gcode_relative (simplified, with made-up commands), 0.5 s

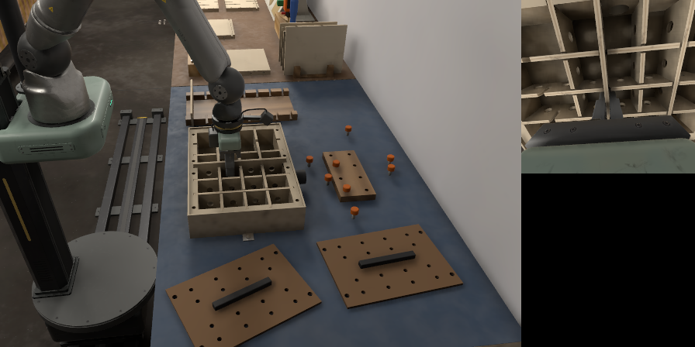R 455 -224 806, 0 0 -100, -2 -100 0, 5. Base. Camera 397 -1096 1458, 12 79 -60, 99 -14 1

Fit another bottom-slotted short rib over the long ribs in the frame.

G91 G1 X-0.1 Y-1.5 Z-7.4 A-0.1 B0.1 C0.1 S0.2
